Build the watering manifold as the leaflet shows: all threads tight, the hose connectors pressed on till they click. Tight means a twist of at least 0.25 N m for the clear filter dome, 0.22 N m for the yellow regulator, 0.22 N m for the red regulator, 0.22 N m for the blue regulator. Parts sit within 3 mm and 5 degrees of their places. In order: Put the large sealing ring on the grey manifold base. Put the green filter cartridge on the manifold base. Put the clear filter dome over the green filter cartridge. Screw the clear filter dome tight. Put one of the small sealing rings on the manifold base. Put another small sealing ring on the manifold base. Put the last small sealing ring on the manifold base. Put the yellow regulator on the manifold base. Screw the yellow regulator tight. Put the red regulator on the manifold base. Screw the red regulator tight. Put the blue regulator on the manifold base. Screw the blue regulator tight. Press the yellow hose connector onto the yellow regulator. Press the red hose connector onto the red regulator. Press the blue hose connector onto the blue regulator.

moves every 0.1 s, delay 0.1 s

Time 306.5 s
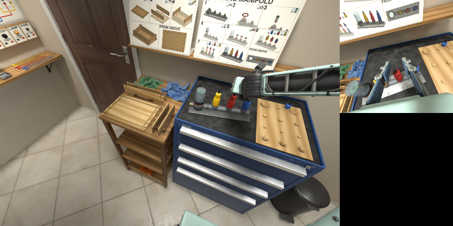C546 R587602392529559575593500464044e586515267

R549497506501503500500e514507494
R552505506502503499500
R555508505502503499500
R554508505502502499500
R554508505502502499500
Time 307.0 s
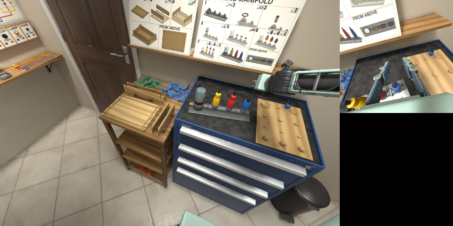C546 R615603394533557575592500460043e594521265

R555509505502503499500e523521500
R555509505502503499500
R554509505502503499500
R554508505502503499500
R553509505502503499500
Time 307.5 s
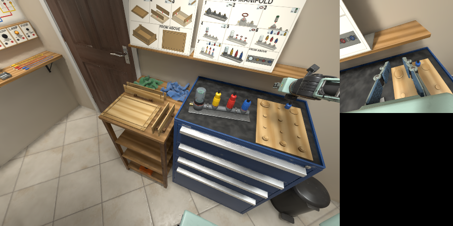C546 R646608397538554575589500455043e604531267

R551511505502503499500
R547514505502503499500
R535518504502502499500
R524522503501502499500
R514522502
